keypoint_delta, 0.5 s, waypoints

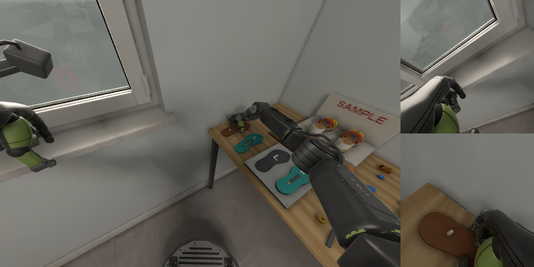R 207 538 590, 0 100 -1, -48 1 88, 32, tips 16 15 108, 15 82 112, 6 43 74, -10 40 66, -21 39 59. L -295 210 164, 0 100 0, 63 0 -78, 38, tips 15 -10 115, 15 -84 116, 6 -44 74, -10 -40 66, -21 -39 59. Base. Head 1 44. Camera 542, 0 70 72, 100 0 0

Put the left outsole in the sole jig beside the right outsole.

R500497501492499513507499486t499506501i501490496m500500495r500501496l501501496 L500500500497500504502500497t500499500i500501500m500500500r500500500l501501499 B500500500
